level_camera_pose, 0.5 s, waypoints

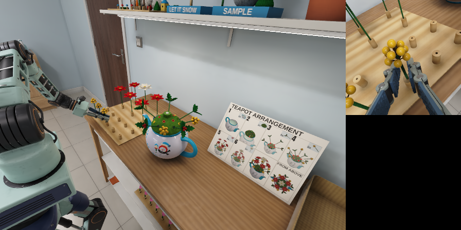R -411 593 883, 82 54 20, 23 1 -97, 17. Base. Camera 666, 2 53 84, 100 -4 0
R397648471582554520523501403017 B500500500

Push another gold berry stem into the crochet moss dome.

R398649471582554520523501403017
